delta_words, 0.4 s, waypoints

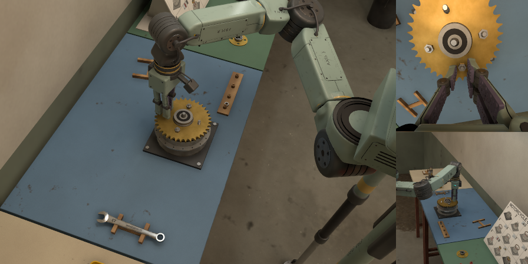R -21 794 698, 0 100 1, -55 1 -83, 18. Base. Camera 903, 6 79 61, 100 -8 0

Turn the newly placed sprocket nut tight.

R down 1 ccw 5 close 10 B500500500
